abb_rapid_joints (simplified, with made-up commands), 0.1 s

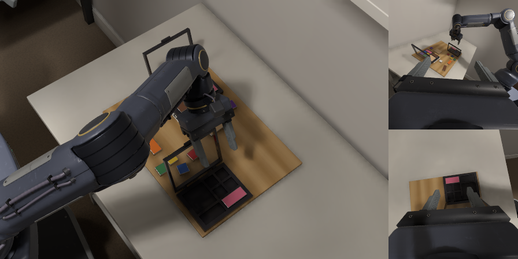R joints 0 56 25 73 107 -88 129, 583 -222 141, 5 -57 -82, -100 -9 0, 67. L joints 31 0 -12 119 57 82 65, 364 252 321, 47 -84 -26, -80 -53 27, 110. Torso joints 518. Base. Camera 259 -639 1110, 27 44 -86, 87 -49 3
T_ROB_R: MoveAbsJ [0.4,56.1,24.5,72.7,107.0,-88.0,128.7], v10, fine, tool0;
T_ROB_R: g_MoveTo 67.0;
T_ROB_L: MoveAbsJ [31.4,-0.1,-12.0,119.5,57.5,82.2,65.1], v10, fine, tool0;
T_ROB_L: g_MoveTo 110.0;
Set_torso [518.2];
Set_base [0.0,0.0,0.0];

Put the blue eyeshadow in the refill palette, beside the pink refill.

T_ROB_R: MoveAbsJ [-7.2,58.6,23.9,68.3,109.3,-96.3,133.2], v400, fine, tool0;
Set_base [0.1,0.0,0.0];
